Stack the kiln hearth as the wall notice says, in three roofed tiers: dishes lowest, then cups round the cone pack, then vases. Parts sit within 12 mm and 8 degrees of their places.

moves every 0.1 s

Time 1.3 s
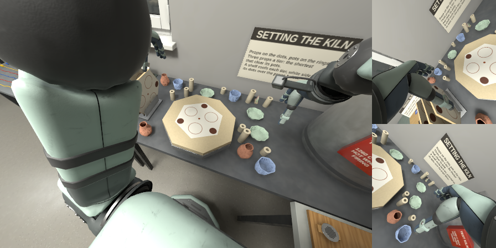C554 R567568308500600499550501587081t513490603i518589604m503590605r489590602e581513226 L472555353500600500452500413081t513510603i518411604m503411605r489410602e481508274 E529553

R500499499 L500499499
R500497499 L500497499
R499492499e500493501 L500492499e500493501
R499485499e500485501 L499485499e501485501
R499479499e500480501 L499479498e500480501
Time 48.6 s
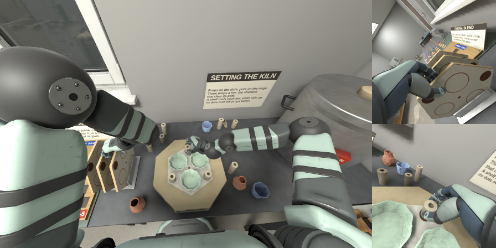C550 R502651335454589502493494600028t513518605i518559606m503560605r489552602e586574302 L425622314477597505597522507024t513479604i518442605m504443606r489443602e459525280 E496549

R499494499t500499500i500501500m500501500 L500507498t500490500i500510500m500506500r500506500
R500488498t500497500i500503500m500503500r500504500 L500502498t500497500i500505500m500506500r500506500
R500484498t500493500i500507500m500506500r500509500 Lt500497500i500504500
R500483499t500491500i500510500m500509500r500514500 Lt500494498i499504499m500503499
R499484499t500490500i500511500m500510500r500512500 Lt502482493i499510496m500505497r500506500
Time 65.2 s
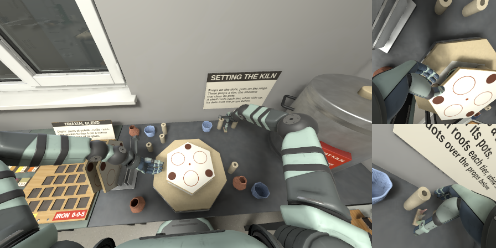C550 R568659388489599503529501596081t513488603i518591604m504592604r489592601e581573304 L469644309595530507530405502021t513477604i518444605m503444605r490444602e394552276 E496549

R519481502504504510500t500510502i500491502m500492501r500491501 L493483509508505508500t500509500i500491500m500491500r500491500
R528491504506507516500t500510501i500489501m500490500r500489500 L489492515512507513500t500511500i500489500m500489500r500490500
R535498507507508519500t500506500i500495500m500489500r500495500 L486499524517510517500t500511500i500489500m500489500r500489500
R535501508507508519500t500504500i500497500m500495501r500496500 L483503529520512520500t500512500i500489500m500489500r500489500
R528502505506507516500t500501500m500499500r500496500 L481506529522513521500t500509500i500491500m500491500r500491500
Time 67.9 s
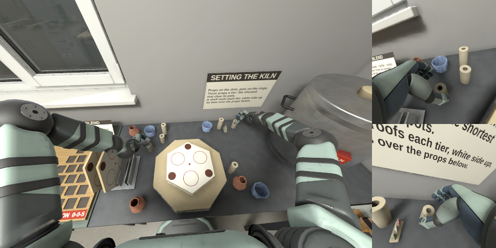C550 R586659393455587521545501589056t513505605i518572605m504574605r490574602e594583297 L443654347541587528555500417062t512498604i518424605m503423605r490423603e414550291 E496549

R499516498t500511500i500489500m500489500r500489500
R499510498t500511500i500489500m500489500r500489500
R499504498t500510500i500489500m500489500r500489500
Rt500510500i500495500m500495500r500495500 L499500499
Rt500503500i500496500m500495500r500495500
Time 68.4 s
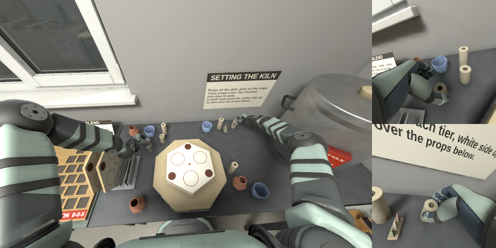C550 R585664393454586521544501590028t513518605i518558605m504559606r490558602e592587297 L443654347541587528555500417062t512498604i518424605m503423605r490423603e414550291 E496549

Rt500502499i500498499m500499499r500495500
R499497499t500507498i500494499m500497499
R498486497500499500500t501514496i500492498m500496498 L500499499
R497473494501497500500t501515496
R491463483501490499500t502515497i499491498m500494499r500498500
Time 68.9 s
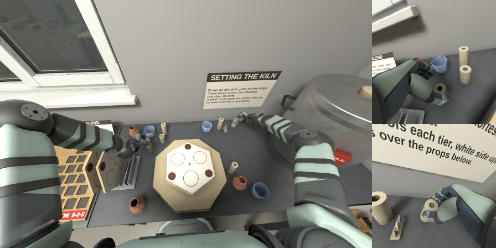C550 R585659392454586520542501591025t513520604i518557605m504559605r490553602e595582296 L443654346541587527555500417062t512498604i518424605m503423605r490423603e414550291 E496549

R482458471500482500500t501512498e525469480
R475462460500474500500t502513497e526474476
R470472453500470500500m500494498e522480476
R467479450500467500500t502514496e516483480
R466483450499466500500e511487484
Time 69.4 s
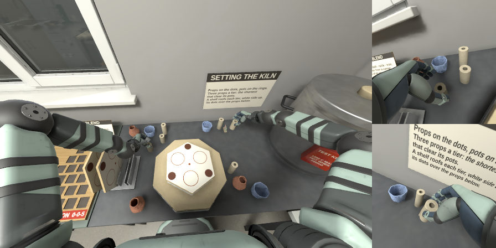C550 R571642371450586498497500600025t513520604i517556606m503558606r490551602e608569284 L443654347541587528555500417062t512498604i518424605m503423605r490423603e414550291 E496549

R466483449499466500500
R466483448500466500500
R465483448500466500500
R465484448499466500500
R465484448499466500500
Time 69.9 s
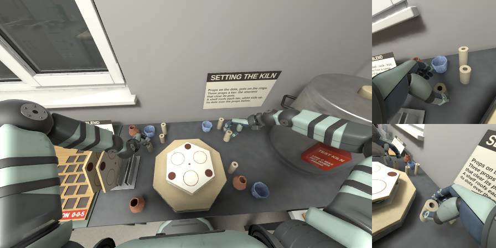C550 R553633343460586470439500580025t513520604i517556606m503558606r490551602e610561278 L443654347541587528555500417062t512498604i518424605m503423605r490423603e414550291 E496549

R464483448500466500500
R464483449500466500500
R464484448499466499500
R465486448499466499500e481483514
R466490450500468500500
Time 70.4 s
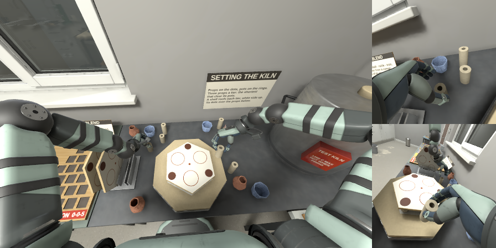C550 R536625315486587452404500529025t513520604i517556606m503558606r490551602e604551281 L443654347541587528555500417062t512498604i518424605m503423605r490423603e414550291 E496549

R470497455500472500500
R476503464499478500500
R485510477499486500500
R492515488500493500500
R497514495500497501500t500513497i500491497
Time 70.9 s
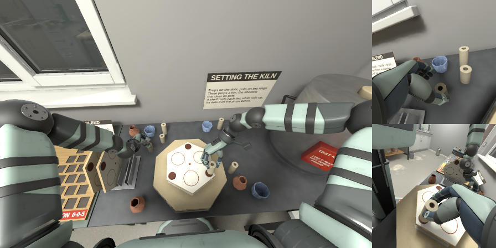C550 R526628299504586449400501494025t513520604i517556606m503558606r490551602e595548289 L443654347541587528555500417062t512498604i518424605m503423605r490423603e414550291 E496549

R500510498
R500505499
R500501499
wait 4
Rt502514497
R501500499
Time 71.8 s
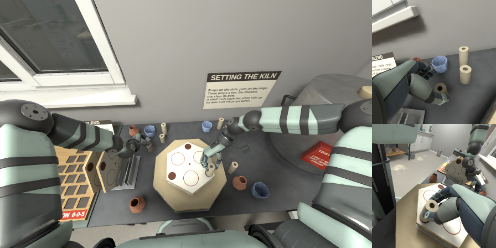C550 R525631299503586449400500493025t512520604i518556605m503558605r490551602e594549290 L443654347541587528555500417062t512498604i518424605m503423605r490423603e414550291 E496549

hold
hold
hold
R499501499502500500500t501507499i500496499m500497499 L500509499t500495500i500504500m500504500r500503500
R498502498503500501500t499500500i500499500m500499500 L500519499t500492500i500508500m500507500r500506500
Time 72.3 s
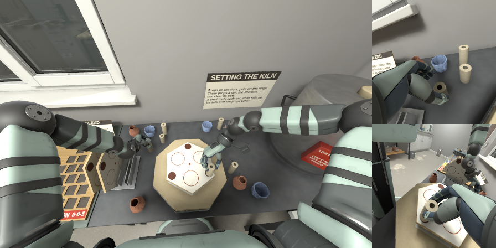C550 R525632299503587451400500493025t512519604i518556605m503558605r490551602e594549290 L443657347541587527555500417057t512495604i518426605m503425605r490425603e414552292 E496549

Rt500499500i500501500m500501500r500501500 L500521499499501500500t500489500i500511500m500510500r500509500
R499498499501500501500m500501500 L500517499t500489500i500511500m500511500r500510500
R499496499t501500500i500501500m500501500r500502500 L500510499t500489500i500511500m500511500r500511500
R500492499t500499500i500501500m500502500r500502500 L500505499t500490500i500511500m500511500r500511500
R500482499t500496500i500505500m500505500r500506500 Lt500492500i500505500m500505500r500506500
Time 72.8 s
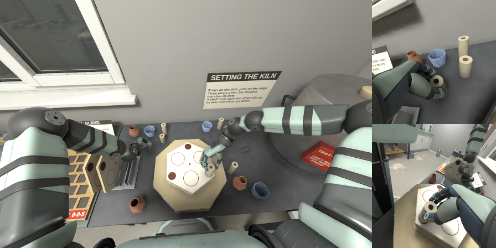C550 R525630299502588452400498493030t512517605i518558605m503560606r490553602e595549289 L443664347541587526555500416027t513481605i518442605m503441605r490440603e415558295 E496549

R501473500500501500500t500493500i500509500m500508500r500510500 Lt500502500i499500500r500506499
R504474507501504499500t501491500i500512500m500510500r500515500 Lt500496499i500502499r500505500
R509483516501509498500t501489500i500512500m500511500r500517500 L500497498t501490498i500506499m500503499
R517497530502517497500t500489500i500512500m500511500r500515500 L501486497500501500500t501485496i500508498m500504498
R524508542504523497500t500492500i500509500r500511500 L503472495500505500500
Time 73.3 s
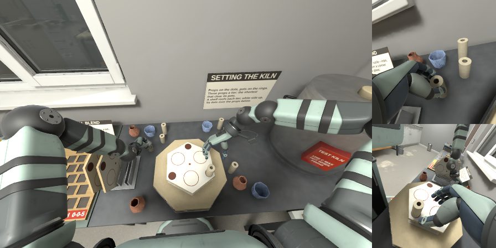C550 R530622309496589455401502512060t512503605i518575605m503576606r490575602e599545283 L444660346542587526553499415025t513479604i518442605m503441605r490446603e415556294 E496549

R528513550505527496500 L511460486500516500500t501486496i500510497m500506498r500502500
R529514552505528495500 L519454476500526500500i500510498e481465472
R528514553505529495500 L523453470500532500500
R527515553505529495500e504515505 L524457469500535499500
R528515553505529495500 L525464468500536499500
